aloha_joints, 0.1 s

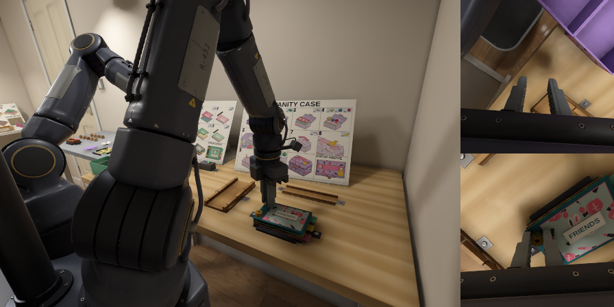R joints -31 35 -37 113 0 38 30, 420 -208 41, 0 0 -100, -51 -86 0, 16. L joints -5 43 48 118 -51 62 -148, 304 -7 85, 0 0 -100, 82 57 0, 30. Torso joints 465. Base. Camera -58 -430 369, 77 54 -33, 55 -83 -7
[-0.095, 0.745, 0.840, 2.068, -0.893, 1.078, -2.589, 0.27, -0.534, 0.607, -0.643, 1.965, -0.002, 0.661, 0.517, 0.15, 0.465, 0.000, 0.000, 0.000]

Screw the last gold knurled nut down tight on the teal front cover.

[-0.094, 0.744, 0.841, 2.068, -0.893, 1.078, -2.589, 0.27, -0.621, 0.654, -0.766, 1.964, 0.137, 0.666, 0.893, 0.11, 0.465, 0.000, 0.000, 0.000]
